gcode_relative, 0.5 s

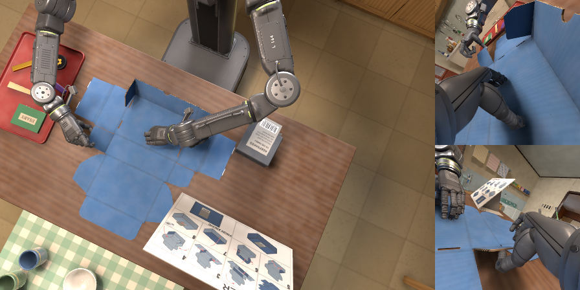R 638 -92 50, 7 58 -81, 61 62 50, 29, tips 13 11 91, 13 68 91, 5 37 62, -8 34 55, -18 32 50. L 529 106 13, 2 -2 -100, -30 95 -2, 81, tips 14 7 102, 18 -89 104, 3 -90 105, -11 -90 102, -24 -88 86. Base. Camera 607 341 1047, -12 -5 -99, -41 91 1

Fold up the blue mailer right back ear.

T1 G91 G1 X0.2 Y52.2 Z18.6 A-6.6 B-0.1 C0.0 S28.5
T2 M100 (middle) -0.9 0.2 0.8
